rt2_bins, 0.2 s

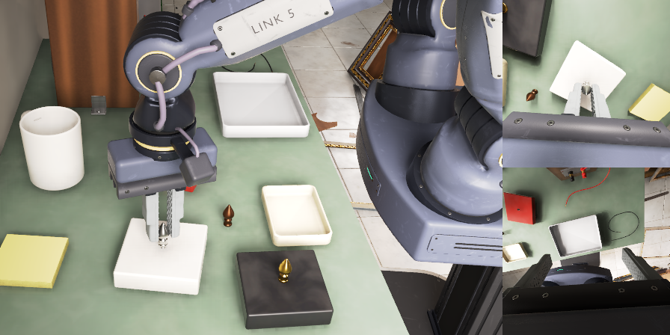R 434 -112 1115, 0 0 -100, 0 -100 0, 110. L 498 338 858, 0 0 -100, 91 41 0, 15. Camera 432 850 1320, -5 -81 -58, -100 0 9

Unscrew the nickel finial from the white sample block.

0 128 128 128 128 128 128 0 128 128 128 128 127 219 228
